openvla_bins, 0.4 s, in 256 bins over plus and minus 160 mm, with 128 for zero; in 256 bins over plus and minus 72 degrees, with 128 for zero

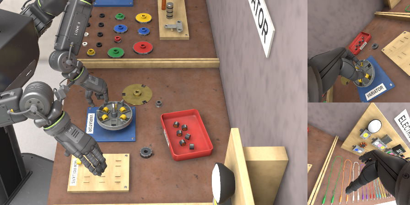R -168 140 1132, -2 71 70, 92 28 -27, 81, tips 13 -10 103, 18 89 104, 3 90 105, -11 90 102, -24 88 86. L -183 6 1534, -1 71 70, -100 1 -3, 12, tips 13 -22 104, 13 -56 105, 5 -37 61, -8 -34 55, -18 -33 50. Base. Camera 1235, 1 -71 -70

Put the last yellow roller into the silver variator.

128 128 128 128 128 128 255 128 128 128 128 128 128 128 128 128 128 128 128 128 128 128 96 190 100 128 128 128 38 128 128 128 128 128 128 128 128 128 128 128 128 128 128 128 128 128 128
